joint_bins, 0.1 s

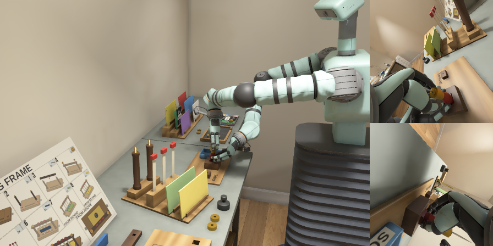R joints 77 17 -107 84 -16 -44 58, 490 129 50, 87 18 -46, -20 98 1, 19, tips 13 22 104, 17 54 106, 2 54 107. L joints 84 24 -86 66 136 -141 -135, 498 127 101, -1 0 -100, 37 -93 0, 28, tips 13 -18 105, 17 -58 105, 3 -58 105. Torso joints 271. Base. Camera 202 1491 695, 28 -90 -33, -96 -30 0

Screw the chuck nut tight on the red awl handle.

128 128 128 128 128 128 128 12 128 128 128 128 128 128 128 128 128 130 124 123 108 149 133 147 116 128 128 128 128 128 128 128 128 128 128 128 128 128
